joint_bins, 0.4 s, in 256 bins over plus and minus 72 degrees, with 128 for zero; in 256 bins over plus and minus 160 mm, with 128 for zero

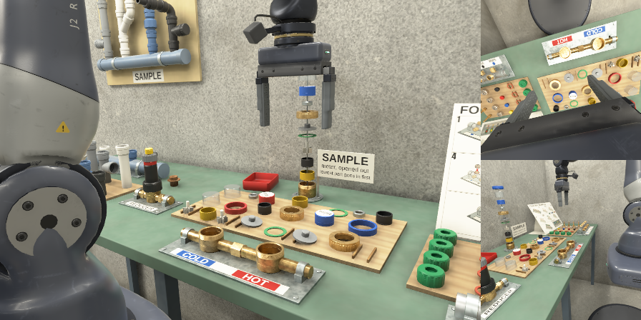R joints 16 15 85 0 80 -17, 437 -106 269, -1 0 -100, -3 100 0, 103. Torso joints 466. Base. Camera -89 -372 340, 79 57 -23, 58 -81 -4

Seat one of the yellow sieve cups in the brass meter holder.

108 135 137 128 112 135 128 128 128 128 128
